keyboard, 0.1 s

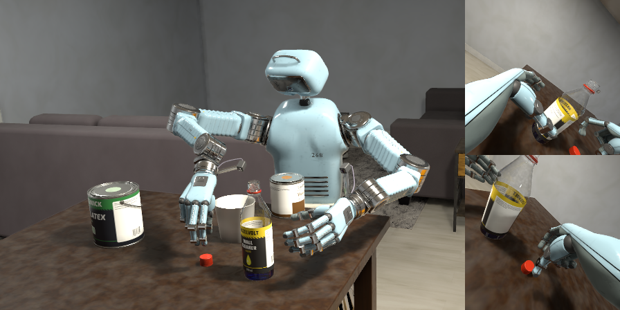R -109 563 1387, 0 100 0, -23 0 -97, 58, tips 16 52 128, 25 126 127, 6 126 127, -10 63 72, -21 61 63. L 109 520 1290, -96 22 20, 21 0 98, 108, tips 16 -23 126, 25 -155 127, 6 -155 127, -11 -156 122, -28 -156 103. Camera 1531, -2 25 97, 100 7 0

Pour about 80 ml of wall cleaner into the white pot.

R> f3 L> a5 f9
